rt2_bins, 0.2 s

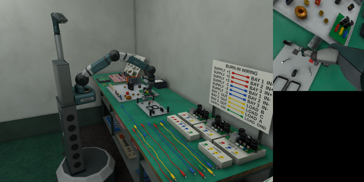R 619 -207 866, -21 -57 -80, 28 75 -60, 0, tips 86 37 100, 20 41 116, 6 36 74. Base. Camera -325 -1685 1527, 45 83 -33, 88 -48 -3

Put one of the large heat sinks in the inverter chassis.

0 129 137 124 128 128 128 255 128 128 128 128 128 128 128 128 128 128 128 128
